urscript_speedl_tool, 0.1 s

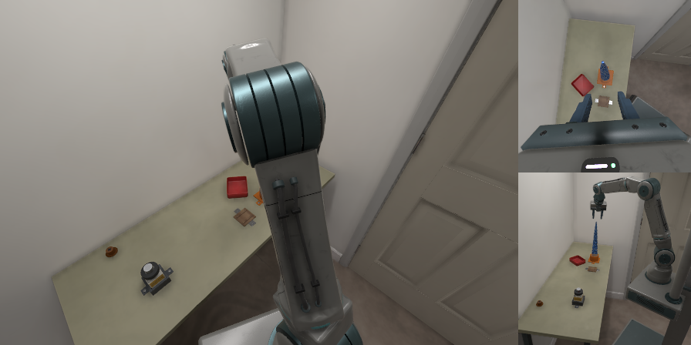R -3 371 637, 19 93 30, 85 0 -53, 47. Base. Camera 788, 0 67 74, 100 0 0

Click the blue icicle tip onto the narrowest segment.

halt
